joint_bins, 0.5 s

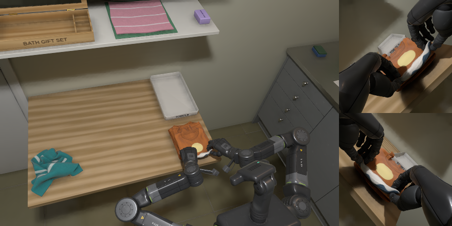R joints 125 36 -88 134 -132 81 -96, 509 -30 69, 35 11 -93, 88 30 37, 4, tips 16 41 122, 21 59 125, 4 60 125, -13 55 121, -28 57 109. L joints 106 48 -67 137 49 -81 66, 512 91 68, 35 -13 -93, -87 33 -37, 0, tips 16 -43 122, 21 -59 125, 4 -58 124, -12 -55 122, -27 -56 109. Torso joints 85. Base. Camera -48 537 1244, 56 -30 -77, -36 -93 9

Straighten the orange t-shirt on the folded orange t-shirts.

128 128 128 128 127 129 129 48 126 109 132 128 139 130 128 134 129 128 135 128 128 135 128 128 129 128 128 128 129 128 46 126 146 133 128 118 130 128 122 130 128 121 128 128 122 128 128 128 128 128
